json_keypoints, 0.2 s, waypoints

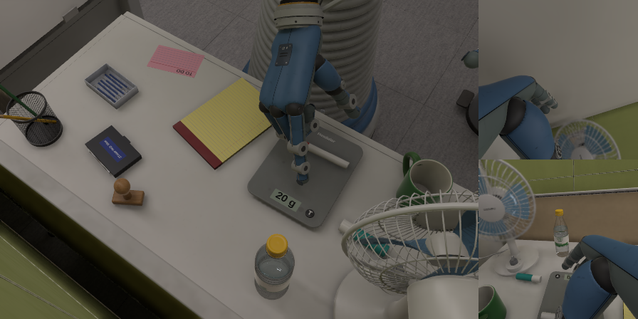R 640 -188 105, 42 40 -81, 68 -73 -1, 110, tips 27 -17 196, 27 167 197, 11 70 119, -18 65 106. L 725 68 288, 63 -77 4, -76 -61 23, 154, tips 26 17 196, 37 -167 199, 7 -168 200, -22 -169 194. Camera 1070 -413 826, -50 6 -86, 17 99 -3
{"right": {"points": [589.4, -236.0, 202.9, 595.8, -140.5, 105.7, 684.2, -235.5, 104.7], "thumb": [26.6, -17.2, 196.1], "index": [26.6, 167.3, 197.1], "middle": [10.9, 69.9, 119.2], "ring": [-18.2, 64.6, 106.4]}, "left": {"points": [649.0, 160.9, 283.3, 659.4, 15.3, 308.1, 790.9, 121.4, 268.5], "thumb": [26.4, 17.3, 196.4], "index": [37.1, -167.0, 198.5], "middle": [7.0, -167.6, 199.6], "ring": [-22.1, -168.6, 193.6]}}

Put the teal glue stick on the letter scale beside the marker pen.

{"right": {"points": [595.1, -234.3, 203.0, 607.0, -146.0, 105.5, 682.7, -226.7, 104.4], "thumb": [26.6, -2.1, 198.2], "index": [26.6, 149.6, 200.1], "middle": [10.9, 69.5, 118.7], "ring": [-18.2, 64.6, 106.6]}, "left": {"points": [649.1, 161.0, 283.0, 659.6, 15.4, 308.0, 791.1, 121.5, 268.4]}}
